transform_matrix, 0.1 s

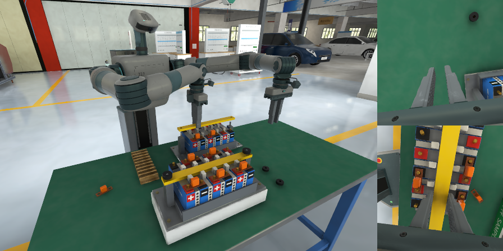R 445 56 156, 0 0 -100, 96 -27 0, 29. L 701 329 177, -1 0 -100, -27 -96 0, 21. Base. Camera 1059 -518 538, -69 59 -42, 65 76 -2
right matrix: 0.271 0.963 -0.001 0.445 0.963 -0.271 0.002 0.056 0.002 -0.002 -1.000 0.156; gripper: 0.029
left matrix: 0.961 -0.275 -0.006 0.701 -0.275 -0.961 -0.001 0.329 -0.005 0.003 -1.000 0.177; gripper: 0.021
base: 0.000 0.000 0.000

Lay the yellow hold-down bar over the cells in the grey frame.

right matrix: 0.271 0.962 -0.001 0.444 0.962 -0.271 0.004 0.054 0.004 -0.002 -1.000 0.156; gripper: 0.000
left matrix: 0.961 -0.275 -0.006 0.701 -0.275 -0.961 -0.002 0.329 -0.005 0.003 -1.000 0.177; gripper: 0.022
